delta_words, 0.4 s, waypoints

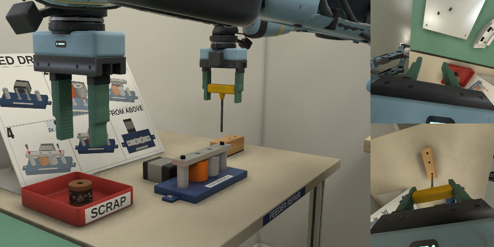R 95 133 1070, 0 100 -1, 81 0 -58, 79. L -127 108 506, -1 100 1, -81 -1 59, 50. Base. Camera 289, 0 19 98, 100 0 0

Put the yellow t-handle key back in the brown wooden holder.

R down 14 tipaway 0 close 10 L right 0 tipaway 0 B500500500
